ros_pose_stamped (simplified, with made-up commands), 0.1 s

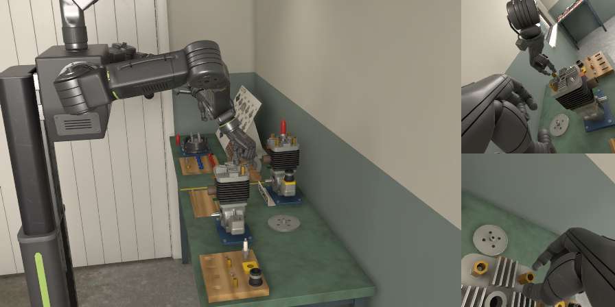R 514 -28 245, -11 5 -99, 90 -42 -12, 10, tips 11 23 105, 13 55 105, 6 36 56, -9 35 49, -19 34 45. L 447 228 313, 12 -29 -95, -35 88 -31, 18, tips 14 -18 90, 14 -60 91, 5 -36 62, -8 -34 55, -18 -32 50. Base. Camera 230 -1392 776, 17 93 -34, 98 -18 -2
right_pose: {position: {x: 0.5144, y: -0.0281, z: 0.2447}, orientation: {x: -0.842, y: -0.536, z: 0.033, w: 0.052}}
right_gripper: {position: 0.0102}
right_thumb: {thumb_x: 0.0113, thumb_y: 0.0226, thumb_z: 0.1046}
right_index: {index_x: 0.0126, index_y: 0.0547, index_z: 0.1054}
right_middle: {middle_x: 0.0059, middle_y: 0.0360, middle_z: 0.0558}
right_ring: {ring_x: -0.0088, ring_y: 0.0348, ring_z: 0.0490}
right_little: {little_x: -0.0186, little_y: 0.0343, little_z: 0.0446}
left_pose: {position: {x: 0.4468, y: 0.2284, z: 0.3133}, orientation: {x: -0.186, y: 0.970, z: -0.154, w: 0.031}}
left_gripper: {position: 0.0179}
left_thumb: {thumb_x: 0.0138, thumb_y: -0.0179, thumb_z: 0.0903}
left_index: {index_x: 0.0140, index_y: -0.0604, index_z: 0.0915}
left_middle: {middle_x: 0.0052, middle_y: -0.0365, middle_z: 0.0621}
left_ring: {ring_x: -0.0084, ring_y: -0.0341, ring_z: 0.0553}
left_little: {little_x: -0.0182, little_y: -0.0325, little_z: 0.0498}
base: {forward: 0.0000, left: 0.0000, turn_left: 0.000}

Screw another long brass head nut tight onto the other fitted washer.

right_pose: {position: {x: 0.5156, y: -0.0290, z: 0.2397}, orientation: {x: -0.705, y: -0.708, z: 0.026, w: 0.030}}
right_gripper: {position: 0.0112}
right_thumb: {thumb_x: 0.0122, thumb_y: 0.0230, thumb_z: 0.1046}
right_index: {index_x: 0.0123, index_y: 0.0553, index_z: 0.1054}
right_middle: {middle_x: 0.0058, middle_y: 0.0367, middle_z: 0.0585}
right_ring: {ring_x: -0.0088, ring_y: 0.0342, ring_z: 0.0532}
right_little: {little_x: -0.0180, little_y: 0.0338, little_z: 0.0477}
left_pose: {position: {x: 0.4473, y: 0.2277, z: 0.3134}, orientation: {x: -0.186, y: 0.970, z: -0.153, w: 0.031}}
left_gripper: {position: 0.0183}
left_thumb: {thumb_x: 0.0138, thumb_y: -0.0178, thumb_z: 0.0903}
left_index: {index_x: 0.0141, index_y: -0.0601, index_z: 0.0914}
left_middle: {middle_x: 0.0052, middle_y: -0.0365, middle_z: 0.0617}
left_ring: {ring_x: -0.0084, ring_y: -0.0342, ring_z: 0.0553}
left_little: {little_x: -0.0174, little_y: -0.0327, little_z: 0.0501}
base: {forward: 0.0001, left: 0.0000, turn_left: 0.000}
